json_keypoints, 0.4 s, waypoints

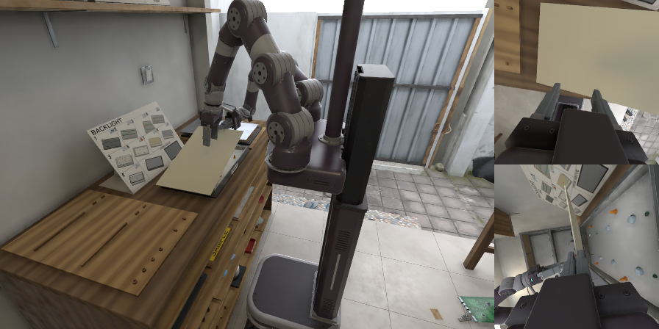R 476 -258 146, 38 90 -21, 0 -23 -97, 6. L 406 3 208, 17 0 -99, 0 -100 0, 61. Base. Camera -40 866 637, 28 -82 -50, -95 -31 -1
{"right": {"points": [430.4, -366.1, 171.3, 476.3, -255.2, 158.6, 476.2, -261.2, 132.9]}, "left": {"points": [385.8, 3.4, 326.2, 405.5, -36.9, 207.8, 405.7, 43.7, 207.9]}, "base": [0.0, 0.0, 0.000]}

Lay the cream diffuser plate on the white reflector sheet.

{"right": {"points": [429.6, -369.8, 141.8, 475.5, -258.2, 129.0, 475.3, -268.1, 93.7]}, "left": {"points": [385.4, 3.9, 326.3, 405.1, -36.5, 208.0, 405.2, 44.1, 207.9]}}
